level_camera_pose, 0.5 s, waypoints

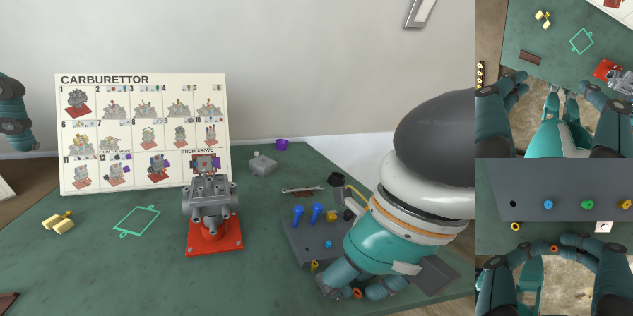R 168 278 110, 0 100 0, 98 0 20, 17, tips 0 -17 130, 12 17 131, -12 17 130. L -271 61 133, 0 100 1, 88 0 48, 80, tips 0 49 146, 12 -48 146, -12 -48 146. Base. Head -9 29. Camera 281, 0 48 88, 100 0 0
R542569277500600500598500520017t500500500i500500500m500500500 L432515283500600501588500548080t500500500i500500500m500500500 B500500500 E500500

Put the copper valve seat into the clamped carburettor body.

R542569277500600501598500520006t500506500i500495500m500495500 L432515283500600501588500548081 E501500
